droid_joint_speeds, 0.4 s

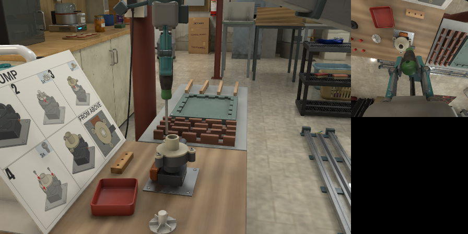R joints -23 106 227 216 0 -106 -169, 848 346 261, 0 0 -100, 21 -98 0, 32. Torso joints 514. Base. Camera 678 1035 407, 20 -92 -35, -98 -21 0

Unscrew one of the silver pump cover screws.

[0.00, 0.01, 0.001, 0.002, 0.00, -0.01, 1.87, 1.00, 0.001, 0.000, 0.000, 0.000]
